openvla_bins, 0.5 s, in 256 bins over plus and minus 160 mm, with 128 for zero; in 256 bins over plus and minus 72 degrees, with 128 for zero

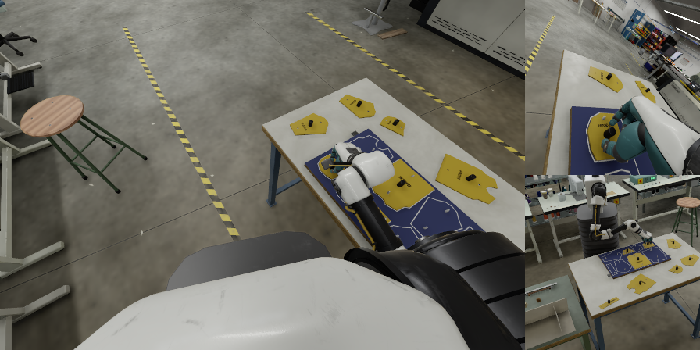R 244 -36 710, -6 39 92, 5 -92 39, 16, tips 16 25 124, 15 68 125, 7 45 65, -10 42 57, -22 41 52. Base. Camera 1489, 0 -49 -87

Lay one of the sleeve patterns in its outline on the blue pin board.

122 91 123 126 135 139 40 127 130 128 128 127 128 127 127 131 128 127 132 128 127 131 128 128 128
